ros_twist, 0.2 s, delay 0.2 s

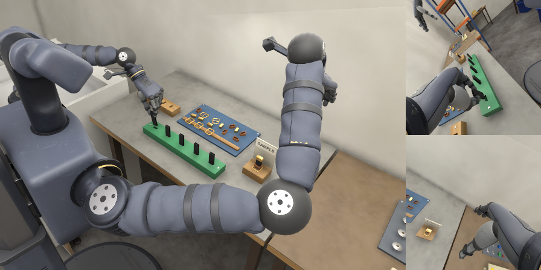R 579 -321 333, 0 0 -100, 100 0 0, 96, tips 15 -12 123, 21 106 124, 4 106 125, -13 107 122, -28 104 102. L 432 175 97, 2 -19 -98, -11 98 -19, 6, tips 15 -32 124, 16 -60 125, 7 -45 62, -10 -43 56, -22 -42 51. Base. Camera -74 -611 802, 53 54 -66, 73 -68 3

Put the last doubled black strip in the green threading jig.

right_twist: {linear: {x: 0.000, y: 0.000, z: 0.000}, angular: {x: 0.00, y: 0.00, z: 0.00}}
right_gripper: {position: 0.096}
right_thumb: {thumb_x: 0.000, thumb_y: 0.000, thumb_z: 0.000}
right_index: {index_x: 0.000, index_y: 0.000, index_z: 0.000}
right_middle: {middle_x: 0.000, middle_y: 0.000, middle_z: 0.000}
right_ring: {ring_x: 0.000, ring_y: 0.000, ring_z: 0.000}
right_little: {little_x: 0.000, little_y: 0.000, little_z: 0.000}
left_twist: {linear: {x: 0.006, y: 0.007, z: -0.040}, angular: {x: -0.17, y: 0.05, z: 0.08}}
left_gripper: {position: 0.000}
left_thumb: {thumb_x: 0.000, thumb_y: 0.000, thumb_z: 0.000}
left_index: {index_x: 0.000, index_y: 0.000, index_z: 0.000}
left_middle: {middle_x: 0.000, middle_y: 0.000, middle_z: 0.000}
left_ring: {ring_x: 0.000, ring_y: 0.000, ring_z: 0.000}
left_little: {little_x: 0.000, little_y: 0.000, little_z: 0.000}
cmd_vel: {linear: {x: 0.000, y: 0.000}, angular: {z: 0.00}}
